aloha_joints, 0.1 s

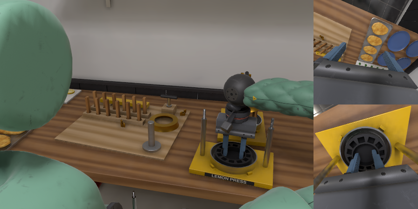R joints 114 67 -116 123 -84 82 -115, 631 -354 46, 0 0 -100, 20 98 0, 37. L joints 117 61 -92 105 108 -107 47, 697 376 317, 0 0 -100, 0 100 0, 110. Torso joints 549. Camera -158 -247 582, 89 14 -43, 15 -99 -2
[2.039, 1.059, -1.605, 1.828, 1.892, -1.867, 0.812, 1.00, 1.996, 1.171, -2.026, 2.144, -1.473, 1.431, -2.010, 0.33, 0.549]

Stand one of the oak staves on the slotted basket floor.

[2.039, 1.060, -1.605, 1.829, 1.892, -1.866, 0.812, 1.00, 2.025, 1.169, -2.036, 2.143, -1.455, 1.439, -2.013, 0.33, 0.550]
